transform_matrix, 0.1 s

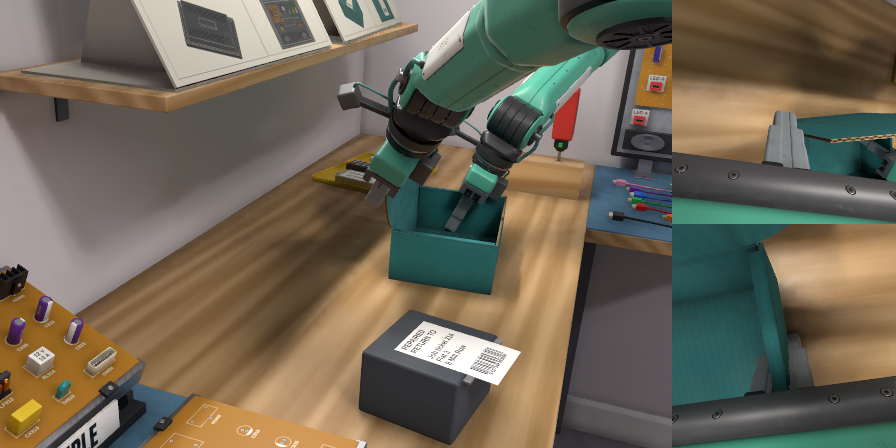R 551 -303 21, 40 -4 -92, -8 -100 0, 10. L 652 1 158, 37 -47 -80, -26 -88 39, 0. Base. Camera 524 917 468, 18 -92 -36, -98 -21 5
right matrix: 0.915 -0.080 0.395 0.551 -0.072 -0.997 -0.035 -0.303 0.397 0.004 -0.918 0.021; gripper: 0.010
left matrix: 0.892 -0.261 0.369 0.652 -0.064 -0.882 -0.468 0.001 0.447 0.394 -0.803 0.158; gripper: 0.000
base: 0.000 0.000 0.000

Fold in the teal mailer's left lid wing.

right matrix: 0.905 -0.081 0.417 0.553 -0.072 -0.997 -0.038 -0.304 0.419 0.004 -0.908 0.002; gripper: 0.008
left matrix: 0.893 -0.260 0.368 0.635 -0.064 -0.882 -0.467 -0.028 0.446 0.394 -0.804 0.157
base: 0.000 0.000 0.001
